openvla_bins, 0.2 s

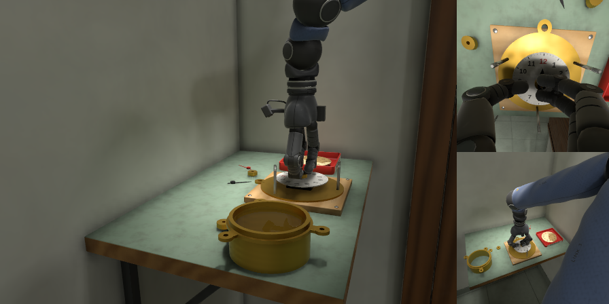R 158 50 753, 3 97 24, 43 -23 87, 12, tips 0 -19 159, 15 16 158, -15 16 158. Base. Camera 279, -3 -97 -23

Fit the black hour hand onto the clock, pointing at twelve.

128 133 129 128 128 128 26 128 128 128 128 129 129 128 128 128 128 128 128
